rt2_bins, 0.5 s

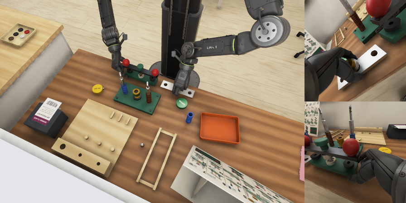R 360 -112 25, 0 67 -74, 100 0 0, 22, tips 12 16 104, 12 63 105, 5 37 53, -8 35 47, -18 35 43. L 351 153 12, -1 0 -100, -100 0 1, 38, tips 13 -14 105, 20 -64 106, 5 -64 105, -8 -36 47, -18 -35 43. Base. Camera 850 268 798, -43 -22 -87, -41 91 -3

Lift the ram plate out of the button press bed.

0 128 128 128 128 128 128 232 128 128 128 128 128 128 128 128 128 128 128 128 128 128 128 128 128 128 129 128 128 84 127 140 128 128 118 128 128 118 128 128 128 130 128 129 129 128 128 128
